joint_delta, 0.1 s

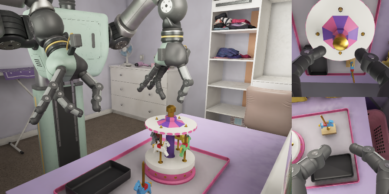R joints 116 53 -105 135 -74 -24 -103, 541 -208 245, 64 4 -77, 6 -100 -1, 26, tips 0 -23 145, 23 101 131, 0 21 147, -23 101 131. L joints 126 4 -127 83 -61 39 -10, 582 35 240, 1 1 -100, 100 6 1, 42, tips 0 31 145, 23 -101 130, 0 -29 147, -23 -101 130. Torso joints 654. Camera 950 -429 373, -69 68 -23, 70 71 0

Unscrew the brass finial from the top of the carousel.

R499500499500501499500499t500499500i500502498m500500500r500502498 L503490468509545504289499t500500500i500498499m500500500r500498499
